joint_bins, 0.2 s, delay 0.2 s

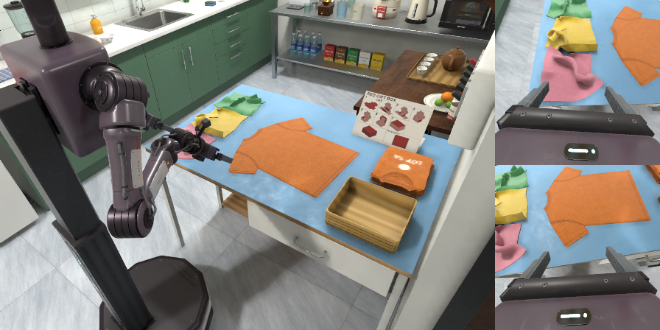R joints -32 25 -28 131 34 -50 4, 389 -170 979, 69 0 -72, 0 -100 0, 110. L joints -31 25 -28 131 35 -50 3, 389 169 979, 70 0 -72, 0 -100 0, 110. Torso joints 880. Base. Camera -262 -947 1739, 56 54 -63, 66 -75 -6

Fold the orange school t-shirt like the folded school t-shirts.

128 128 128 128 127 128 129 255 128 128 128 128 129 128 127 255 128 162 95 128
